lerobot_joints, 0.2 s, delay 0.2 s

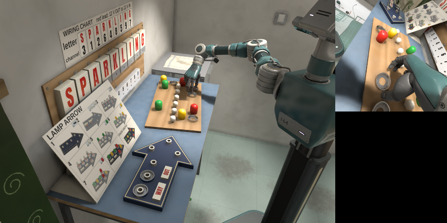R joints 90 127 -105 69 134 -79 -100, 99 -666 63, 1 0 -100, 84 54 1, 65, tips 15 7 125, 24 87 126, 6 87 125, -10 40 66, -21 39 60. Torso joints 702. Base. Camera 809 443 758, -37 -75 -55, -90 43 3
{"j1.pos": 89.5, "j2.pos": 126.6, "j3.pos": -104.7, "j4.pos": 69.1, "j5.pos": 133.8, "j6.pos": -79.0, "j7.pos": -100.1, "grip.pos": 68, "thumb_x.pos": 14.6, "thumb_y.pos": 6.7, "thumb_z.pos": 124.7, "index_x.pos": 24.1, "index_y.pos": 87.1, "index_z.pos": 125.6, "middle_x.pos": 6.4, "middle_y.pos": 86.6, "middle_z.pos": 125.5, "ring_x.pos": -9.9, "ring_y.pos": 40.1, "ring_z.pos": 66.1, "little_x.pos": -21.1, "little_y.pos": 38.7, "little_z.pos": 59.9, "t1.pos": 702.5, "forward.pos": 0.0, "left.pos": 0.0, "turn_left.pos": 0.0}

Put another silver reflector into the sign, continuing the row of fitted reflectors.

{"j1.pos": 93.6, "j2.pos": 125.5, "j3.pos": -111.2, "j4.pos": 67.2, "j5.pos": 133.7, "j6.pos": -76.4, "j7.pos": -102.8, "grip.pos": 46, "thumb_x.pos": 14.6, "thumb_y.pos": 18.0, "thumb_z.pos": 124.7, "index_x.pos": 24.1, "index_y.pos": 75.7, "index_z.pos": 125.6, "middle_x.pos": 6.4, "middle_y.pos": 74.0, "middle_z.pos": 125.5, "ring_x.pos": -10.0, "ring_y.pos": 40.2, "ring_z.pos": 65.5, "little_x.pos": -20.9, "little_y.pos": 38.6, "little_z.pos": 60.0, "t1.pos": 702.5, "forward.pos": 0.0, "left.pos": 0.0, "turn_left.pos": 0.0}
